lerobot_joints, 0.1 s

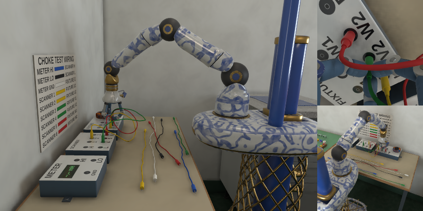R joints 13 51 -3 79 2 50 -132, 600 -142 883, 1 -1 -100, -43 90 -1, 7, tips 0 -12 132, 9 5 132, -10 6 132. Torso joints 569. Base. Camera 413 1010 1210, -3 -98 -21, -100 3 3
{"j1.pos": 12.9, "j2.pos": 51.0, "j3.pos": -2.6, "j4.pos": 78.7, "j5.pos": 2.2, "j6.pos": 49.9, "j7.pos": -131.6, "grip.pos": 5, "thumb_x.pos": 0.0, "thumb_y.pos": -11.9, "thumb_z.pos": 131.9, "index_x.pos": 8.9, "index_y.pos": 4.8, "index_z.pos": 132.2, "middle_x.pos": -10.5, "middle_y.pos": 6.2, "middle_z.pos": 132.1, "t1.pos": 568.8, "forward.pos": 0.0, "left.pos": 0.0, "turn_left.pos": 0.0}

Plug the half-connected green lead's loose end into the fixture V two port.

{"j1.pos": 12.9, "j2.pos": 52.0, "j3.pos": -2.5, "j4.pos": 78.6, "j5.pos": 2.2, "j6.pos": 49.2, "j7.pos": -131.5, "grip.pos": 0, "thumb_x.pos": 0.0, "thumb_y.pos": -5.9, "thumb_z.pos": 128.9, "index_x.pos": 0.9, "index_y.pos": 0.8, "index_z.pos": 127.2, "middle_x.pos": -2.5, "middle_y.pos": 1.2, "middle_z.pos": 127.1, "t1.pos": 568.2, "forward.pos": 0.1, "left.pos": -0.1, "turn_left.pos": 0.0}
